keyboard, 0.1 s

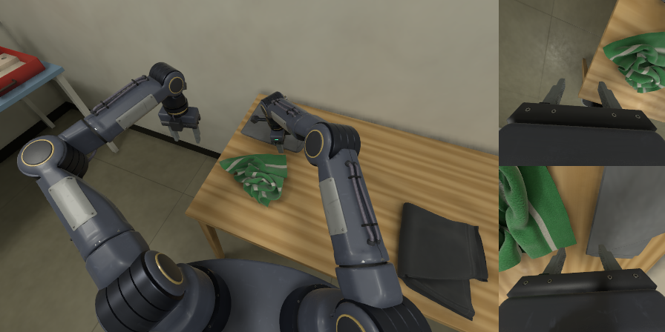R 136 706 607, 25 96 9, 20 -15 97, 64. L -210 571 514, 0 100 0, 99 0 -13, 64. Base. Head 8 55. Camera 781, 0 82 57, 100 0 0

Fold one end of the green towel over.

R> a2 r2 s4 k2 q2 j3
